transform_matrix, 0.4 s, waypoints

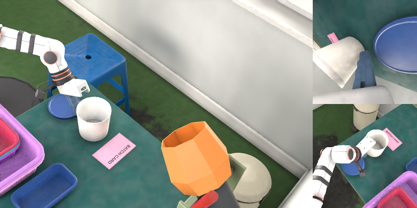R 466 -436 37, 40 -40 -83, -58 58 -56, 0. Camera 565 -1288 1059, 12 66 -74, 99 -4 13
matrix: -0.707 -0.583 0.400 0.466 -0.708 0.584 -0.398 -0.436 -0.002 -0.564 -0.826 0.037; gripper: 0.000

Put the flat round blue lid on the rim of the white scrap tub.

matrix: -0.707 -0.584 0.399 0.468 -0.708 0.585 -0.397 -0.438 -0.002 -0.563 -0.827 0.018
